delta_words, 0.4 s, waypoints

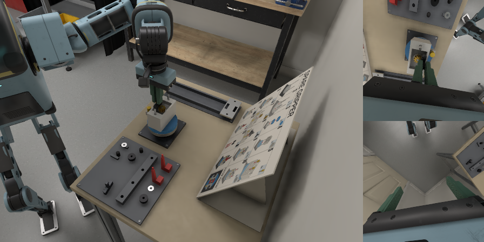R -496 368 273, 0 100 0, 88 0 47, 110. L -61 561 609, 0 100 1, -87 0 50, 7. Base. Camera 1554, 2 74 68, 100 -3 0

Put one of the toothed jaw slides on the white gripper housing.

R right 0 L left 2 down 3 tipaway 0 close 6 B500500500
